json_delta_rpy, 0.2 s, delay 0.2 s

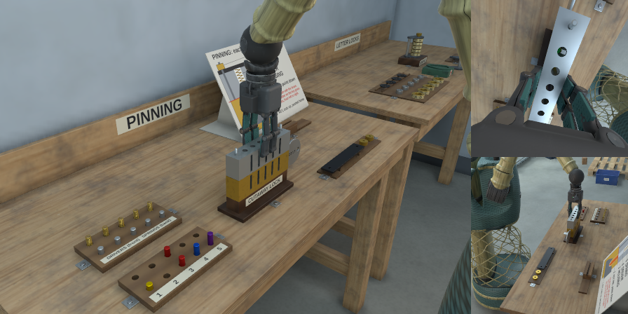R 557 -436 149, 0 0 -100, -94 33 0, 38. Camera 303 390 564, 31 -83 -46, -94 -35 -1

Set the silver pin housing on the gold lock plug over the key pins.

{"arm": {"position": {"x": 0.0, "y": 0.6, "z": 0.3}, "grip": 0.47}}
